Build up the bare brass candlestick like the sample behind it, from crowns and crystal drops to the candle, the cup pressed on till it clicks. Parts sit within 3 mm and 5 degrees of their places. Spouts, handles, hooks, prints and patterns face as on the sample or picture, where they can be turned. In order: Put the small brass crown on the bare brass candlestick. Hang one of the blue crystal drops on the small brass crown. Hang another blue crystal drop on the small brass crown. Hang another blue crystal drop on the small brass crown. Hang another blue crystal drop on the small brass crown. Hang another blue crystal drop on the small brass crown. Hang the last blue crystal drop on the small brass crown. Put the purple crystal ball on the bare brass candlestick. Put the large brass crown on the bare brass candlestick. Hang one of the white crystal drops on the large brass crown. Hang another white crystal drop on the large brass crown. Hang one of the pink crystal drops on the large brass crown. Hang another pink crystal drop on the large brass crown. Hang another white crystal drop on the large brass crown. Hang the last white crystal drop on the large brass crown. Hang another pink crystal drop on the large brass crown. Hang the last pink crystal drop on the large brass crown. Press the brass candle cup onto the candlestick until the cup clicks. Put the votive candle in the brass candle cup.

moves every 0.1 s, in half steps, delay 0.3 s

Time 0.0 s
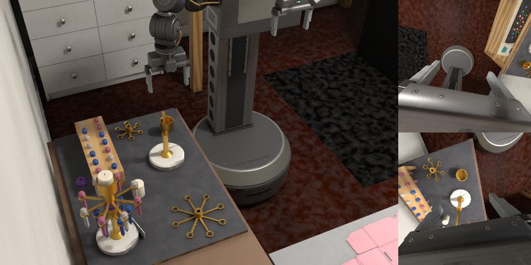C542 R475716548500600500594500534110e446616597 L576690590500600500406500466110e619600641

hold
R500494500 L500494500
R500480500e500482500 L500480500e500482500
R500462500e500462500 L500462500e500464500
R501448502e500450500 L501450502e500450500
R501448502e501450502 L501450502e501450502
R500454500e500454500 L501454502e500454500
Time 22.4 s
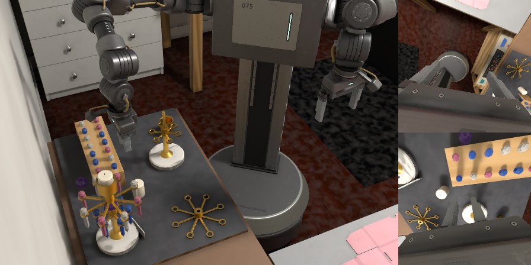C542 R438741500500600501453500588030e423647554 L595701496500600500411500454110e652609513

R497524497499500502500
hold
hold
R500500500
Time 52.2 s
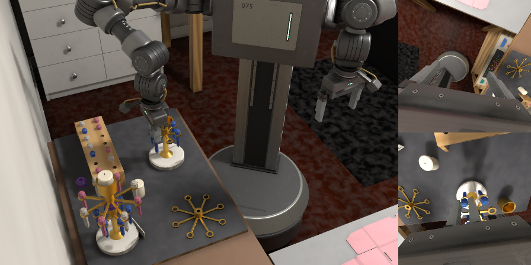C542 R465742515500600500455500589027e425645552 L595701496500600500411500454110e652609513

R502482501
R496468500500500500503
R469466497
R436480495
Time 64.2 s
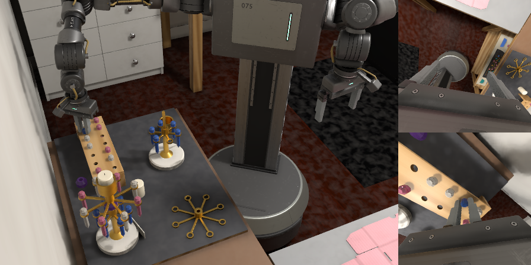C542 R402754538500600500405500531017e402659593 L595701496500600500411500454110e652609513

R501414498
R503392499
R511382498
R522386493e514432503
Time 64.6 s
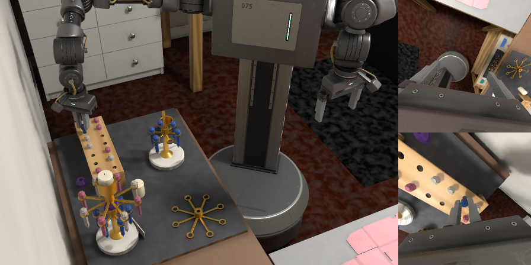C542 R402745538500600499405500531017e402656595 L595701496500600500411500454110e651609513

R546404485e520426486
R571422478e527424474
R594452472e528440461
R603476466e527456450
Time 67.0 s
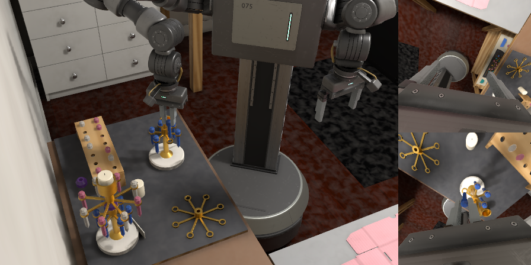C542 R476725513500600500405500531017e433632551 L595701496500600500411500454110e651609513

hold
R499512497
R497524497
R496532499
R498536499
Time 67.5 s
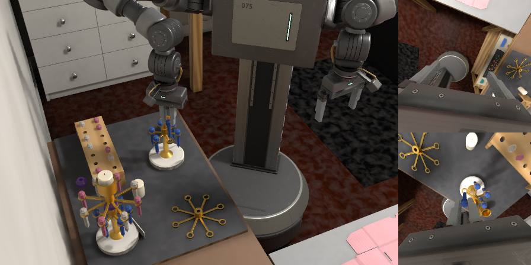C542 R476725513500600500405500531017e433632550 L595701496500600500411500454110e651609513

R500550500e501526485
R502562501
R502556501
R500540500
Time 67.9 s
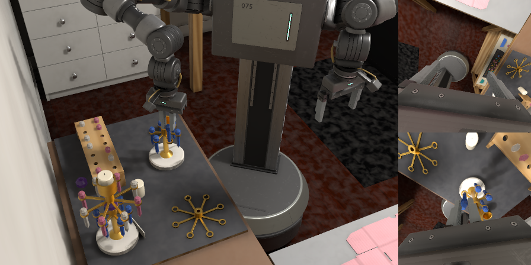C542 R475731513500600500405500531017e432637548 L595701496500600500411500454110e652609513

R500522500
R500510500500500500510
hold
hold
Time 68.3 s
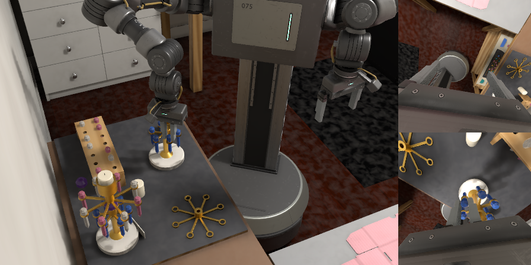C542 R475741513500600500405500531017e433643545 L595701496500600500411500454110e652609513

hold
hold
R499500502
hold
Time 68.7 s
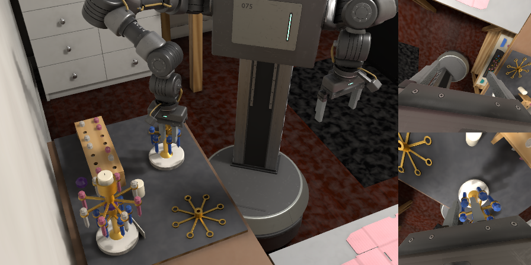C542 R475742513500600500405500531027e433643545 L595701496500600500411500454110e652609513

hold
hold
R500484500
R500466500500502500523
R493460495499516502500
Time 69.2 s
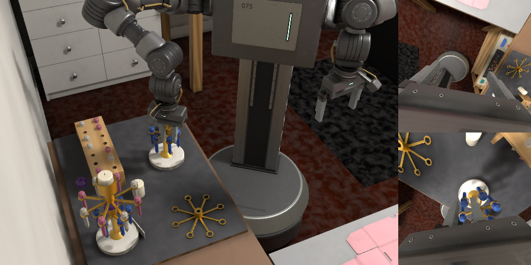C542 R475742513500600500405500531027e433643545 L595701496500600500411500454110e652609513

R486468492499532502500
R479482488498542499500
R473494486498542499500
R470502484498542499500
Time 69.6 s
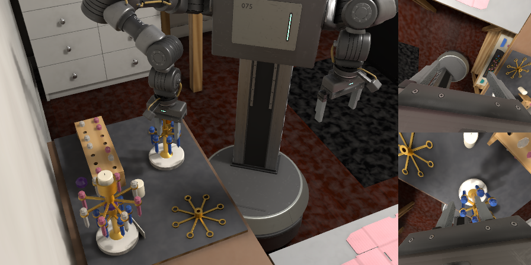C542 R474736512499600500408500540050e432639547 L595701496500600500411500454110e652609513

R468504482497542501500e491504507
R467504481497544501500e491504507
R465504480497544501500e491506507
R465504480498542499500e488508508
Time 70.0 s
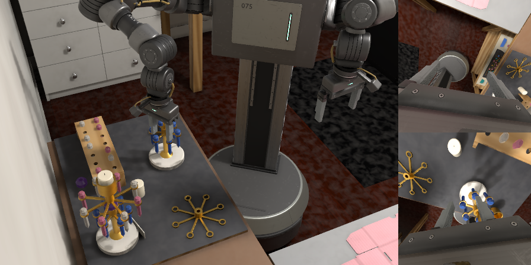C542 R469735509500600499424501565050e429640549 L595701496500600500411500454110e652609513

R463504480498542499500
R465504480498542499500
R465504480497542501500
R467504481497542501500
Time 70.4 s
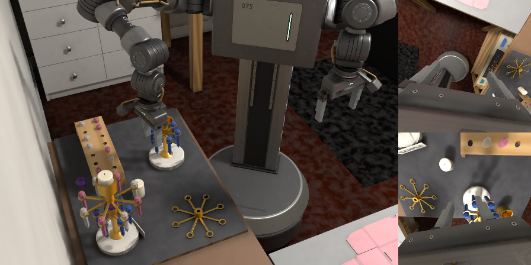C542 R462736505499600497446502584050e428642551 L595701496500600500411500454110e652609513

R465502480497542501500
R464502482498542499500
R465504480498542499500
R464504482498542499500
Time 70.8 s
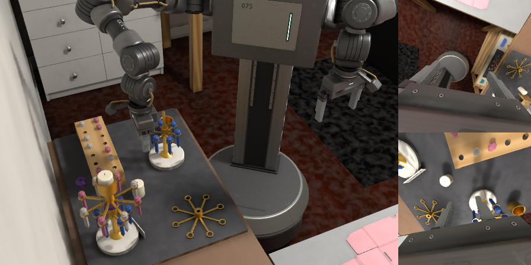C542 R455737501498600496472503596050e426644552 L595701496500600500411500454110e652609513

R466504483497542501500
R466502483497542501500
R465504485497542501500
R465504485498542499500e501504498
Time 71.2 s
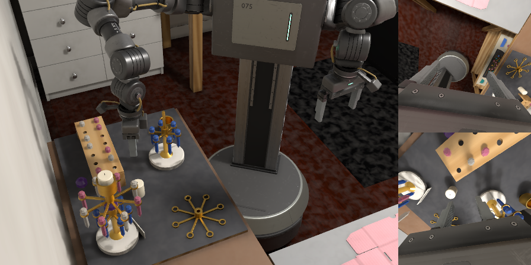C542 R448737498497600496501504600050e425646552 L595701496500600500411500454110e652609513

R468504488498542499500
R468502488497542501500
R467502492497542501500
R465502491498540499500
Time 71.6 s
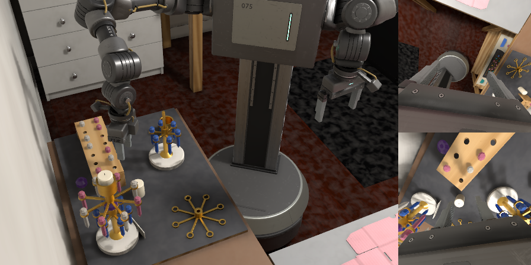C542 R441738495496600496529505595050e425648552 L595701496500600500411500454110e652609513

R462502492496540499500
R460504491496540499500
R457504494496542499500
R456504496496542499500
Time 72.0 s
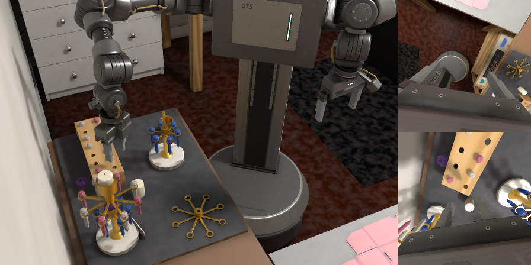C542 R434739493495600495555507584050e424650552 L595701496500600500411500454110e652609513

R456504496496542500500
R458504497496542500500
R460504500496542499500
R461504500496542499500
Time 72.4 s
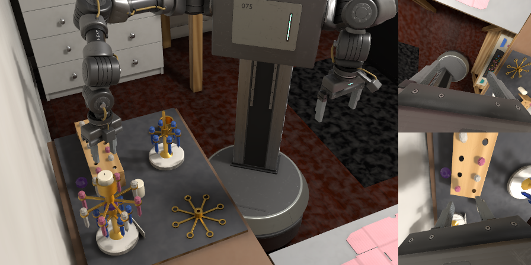C542 R426740492494600494576508564050e422652554 L595701496500600500411500454110e652609513

R463504501496542499500e493506508
R465506502496542499500e493506508
R467508502496542499500e493510506
R471512502496542499500e497510503
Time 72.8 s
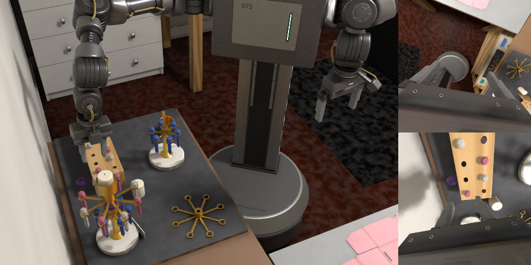C542 R418740492494600493591509540050e420655555 L595701496500600500411500454110e652609513

R474512501496542499500e497512501
R478512500496542499500
R478514500496542499500
R478520502496540499500
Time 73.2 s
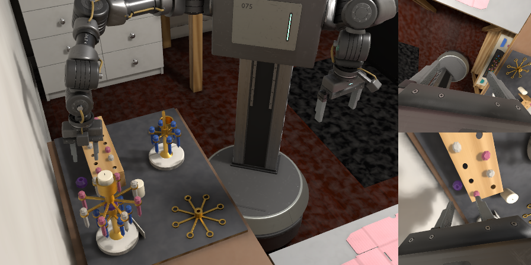C542 R412743492493599493599508512050e420656555 L595701496500600500411500454110e652609513

R478524502496540499500
R482528502494542498500
R485532501494542498500
R487532499494540498500
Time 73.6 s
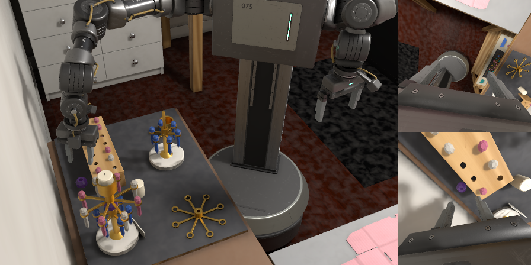C542 R408746492492599493598507484050e419660556 L595701496500600500411500454110e652609513

R491532501494538498500
R496520500496526499500
hold
hold
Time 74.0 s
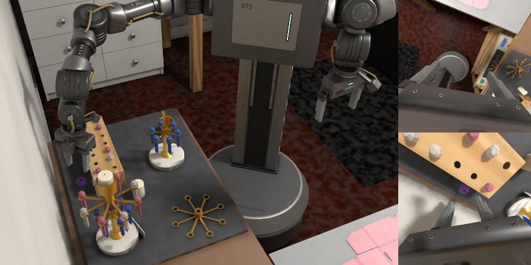C542 R405752493491599491590504457050e418666556 L595701496500600500411500454110e652609513

R502500501
hold
R500508500500508500500
R498522499498524499500
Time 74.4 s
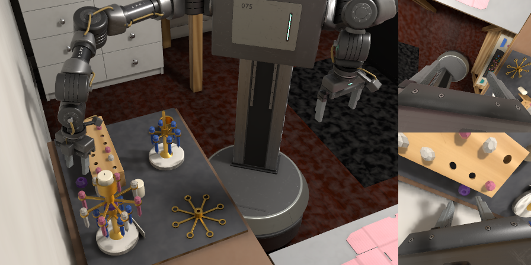C542 R405753493491599491588504452050e418667556 L595701496500600500411500454110e652609513

R498534499496536499500
R498538499494540498500
R500534500494536498500
R499526502496528499500
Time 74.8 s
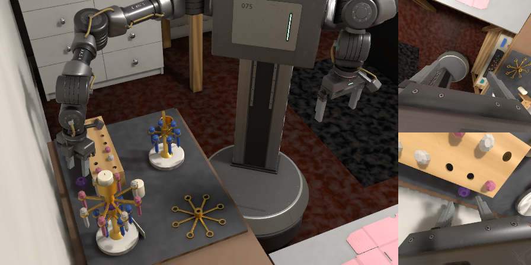C542 R405757492490599491581503441050e418670556 L595701496500600500411500454110e652609513

R499514502498516499500
hold
hold
hold
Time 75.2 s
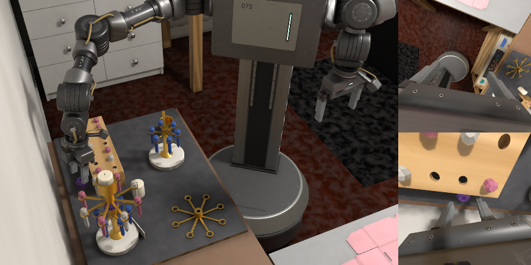C542 R405763493490599491568500426050e419674556 L595701496500600500411500454110e652609513

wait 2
R500514500
R500528500e505512493
R500538500e507516492
R500536500
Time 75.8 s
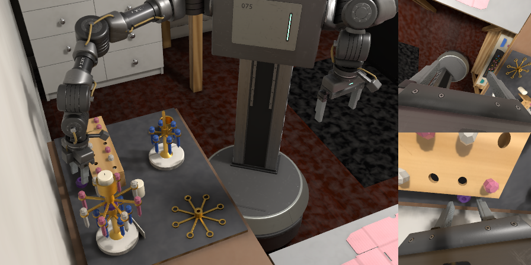C542 R405763493490599491567500426050e419674556 L595701496500600500411500454110e652609513

R500528500
R499516502
R500506500
hold
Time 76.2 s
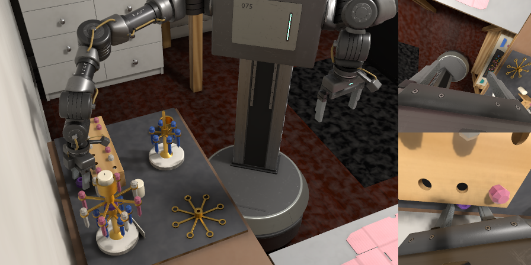C542 R405770493490599491567500426050e420678554 L595701496500600500411500454110e652609513

hold
R500500500500500500478
hold
hold
hold
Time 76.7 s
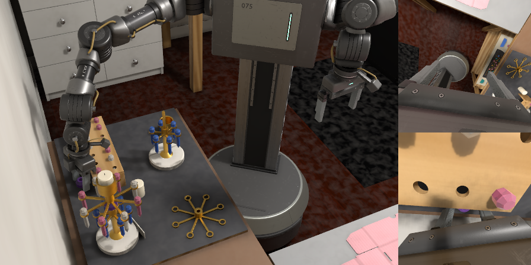C542 R405771493490599491567500426050e420678554 L595701496500600500411500454110e652609513

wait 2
R502496501
R502480501
R500458500500498500500
R500426500500486500500
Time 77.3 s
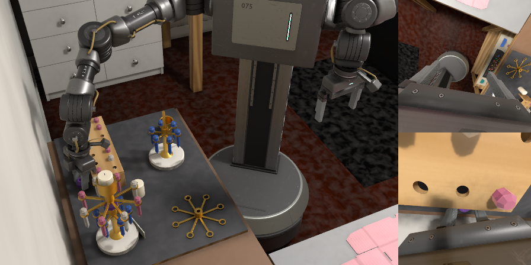C542 R405771493490599491567500426035e420678554 L595701496500600500411500454110e652609513

R502400501501472498500
R509388504503462499500
R519390507503460499500e492418516
R531400514503458499500e492416521
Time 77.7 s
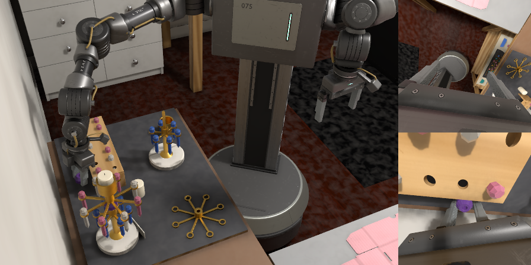C542 R405761492490599490572500430035e418671557 L595701496500600500411500454110e652609513

R545412521503458499500e492420527
R563430530503458499500e491438531
R574442537503458499500e492444531
R589454542503458499500e495448530
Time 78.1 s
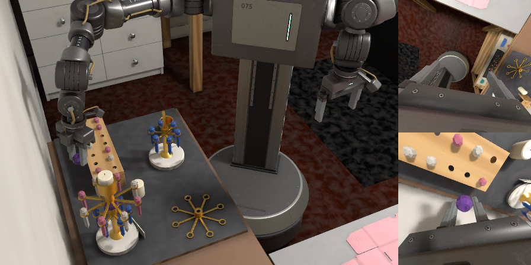C542 R409741494494599489588500452035e415655561 L595701496500600500411500454110e652609513

R598460546501458498500e496456526
R606466549501460498500
R606466549501460498500
R606466549501458498500e509460510
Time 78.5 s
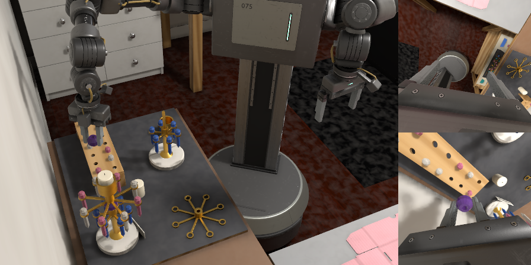C542 R424730501497599489598501479035e414645568 L595701496500600500411500454110e651609513

R608466547499458497500e515452506
R610464548498458499500
R609464550498458499500
R602468547499460497500
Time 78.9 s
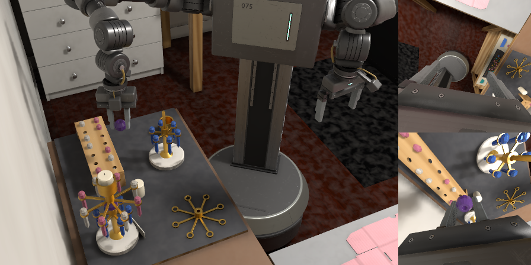C542 R444723511501599488600500507035e415638570 L595701496500600500411500454110e651609513

R590474540499462497500
R565492527501470498500
R539508515501480498500
R517512506501490498500
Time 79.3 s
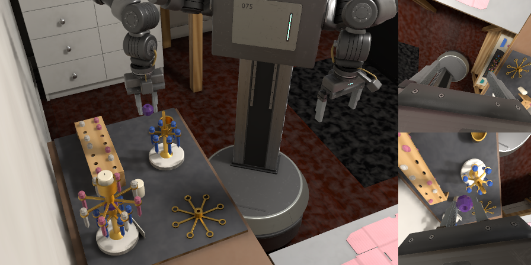C542 R465716520504599487594501534035e419632569 L595701496500600500411500454110e651609513

R506506502
hold
hold
hold
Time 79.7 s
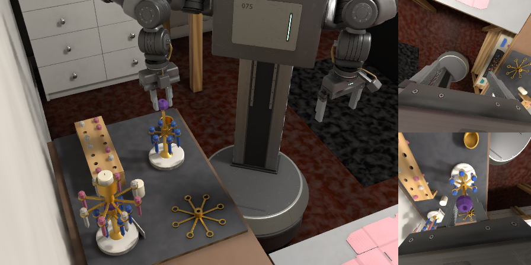C542 R472717523506599488589500546035e420632567 L595701496500600500411500454110e652609513

hold
hold
hold
hold
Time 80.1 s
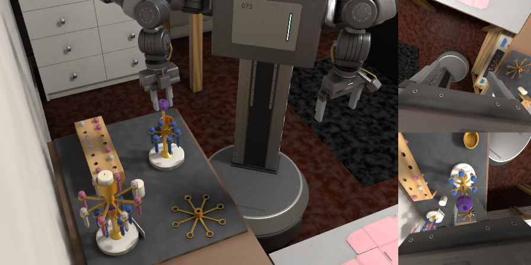C542 R472717523507599488589500546035e420632567 L595701496500600500411500454110e652609513

R500504496
R501508492
R500516494
R501520498
R500528500e502510490
R500536500
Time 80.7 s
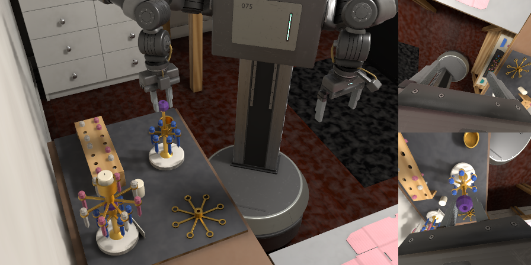C542 R472718522507599488589500545035e420633565 L595701496500600500411500454110e652609513

R501554498
R501568498
R499562497
R499544497
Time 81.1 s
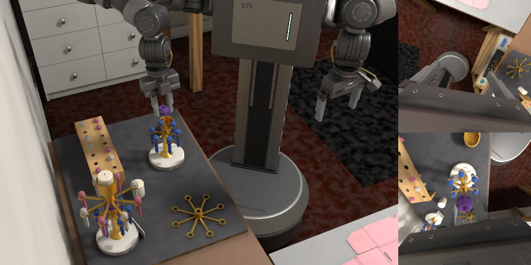C542 R472724522506599488589500546035e420637563 L595701496500600500411500454110e651609513

R500522500
R500510500499500502511
R501504498
hold
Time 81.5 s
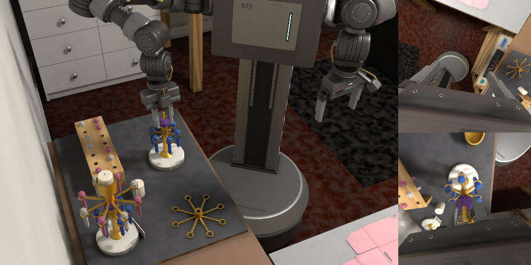C542 R472735522507599488589499546035e419644560 L595701496500600500411500454110e651609513

hold
R499500502
hold
hold
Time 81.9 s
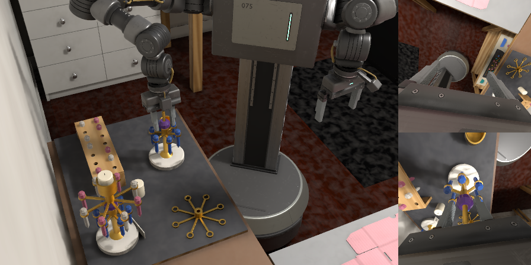C542 R472736522506599488589500546046e420644559 L595701496500600500411500454110e652609513

hold
hold
hold
hold
R499500502
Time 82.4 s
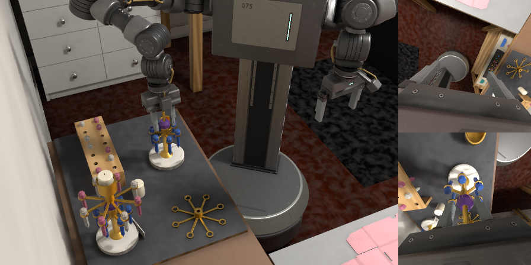C542 R472736522506599488589500546046e420644559 L595701496500600500411500454110e652609513

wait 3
R500474500
R502454494
R515464467502500501500e523468483
R529496434504500501500
R540528406506500502500
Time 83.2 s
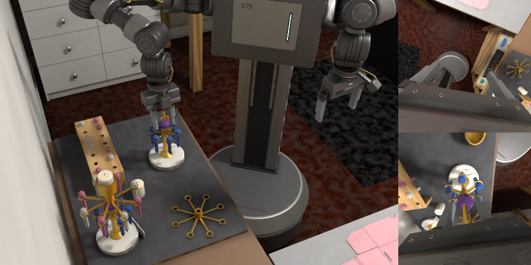C542 R471732522506599488589500546046e419641561 L595701496500600500411500454110e651609513

R543546397505500504500
R545552397505500504500
R545552399505500504500
R544552401506500502500e591536423
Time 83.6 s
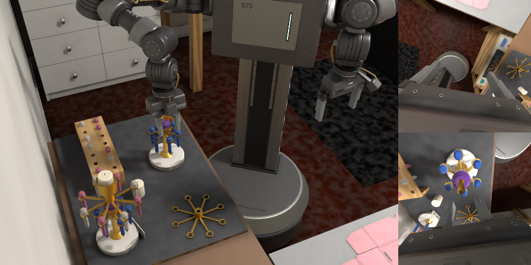C542 R478735506505600491589500546046e431642547 L595701496500600500411500454110e651609513

R545552399504500501500
R543554397503500503500
R543556397503500503500
R543554399505500504500
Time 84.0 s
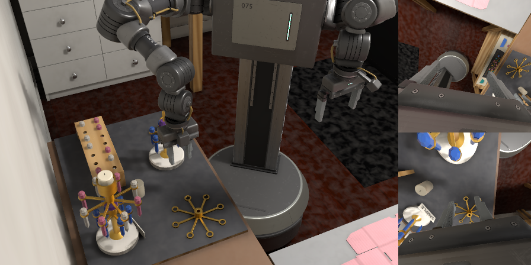C542 R487745487503600496589499546046e448650532 L595701496500600500411500454110e651609513

R540550406503500503500
R530546432501500503500
R517542460501500503500
R505526482
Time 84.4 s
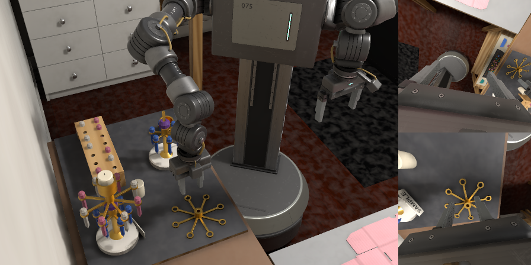C542 R495755467501600500589499546046e473661521 L595701496500600500411500454110e651609513

R500510494
hold
hold
hold
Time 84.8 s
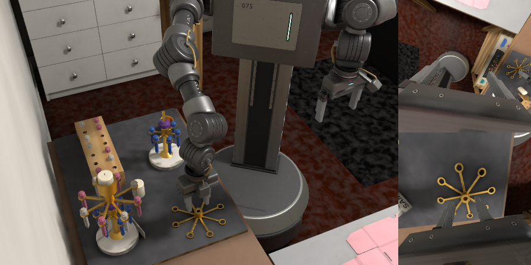C542 R497761462500600500589500546046e483668518 L595701496500600500411500454110e651609513

R503516499
R503532499
R504544501
R502542501
R502530501
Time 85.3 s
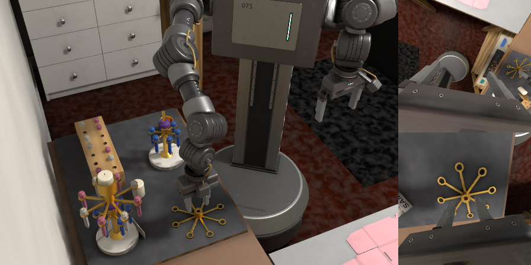C542 R498763462500600500589500546046e484671518 L595701496500600500411500454110e651609513

R500518500
hold
hold
R500500500
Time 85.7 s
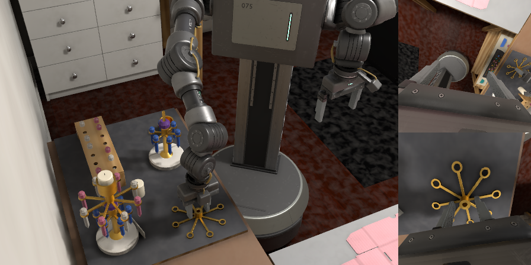C542 R498770462500600500589500546046e486676518 L595701496500600500411500454110e651609513

R500500500500500500468
hold
hold
hold
hold
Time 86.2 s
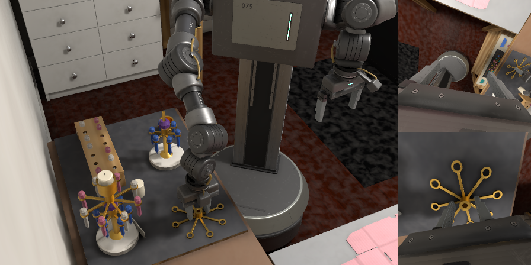C542 R498770462500600500589500546043e486676518 L595701496500600500411500454110e651609513

hold
R500490500
R500472500
R500442504500496500500
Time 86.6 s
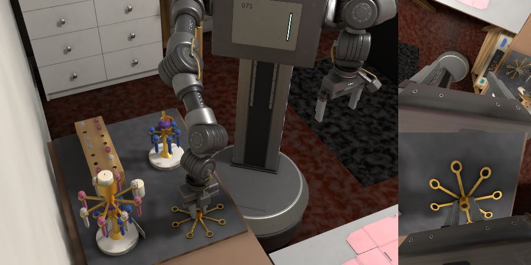C542 R498770462500600500589500546023e486676518 L595701496500600500411500454110e651609513

R499412513500488500500
R501396532500478500500
R502400556500474500500
R503414578500472500500
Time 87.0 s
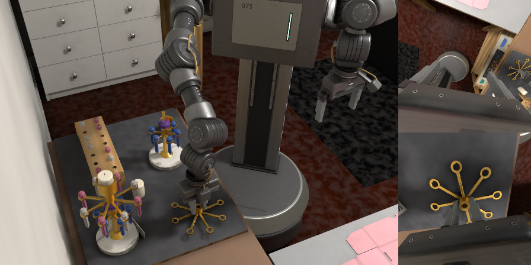C542 R498761463500600500588500548023e482668519 L595701496500600500411500454110e651609513

R499426594501474498500
R488432600503476499500
R474434602503476499500e418436548
R461436597502474501500
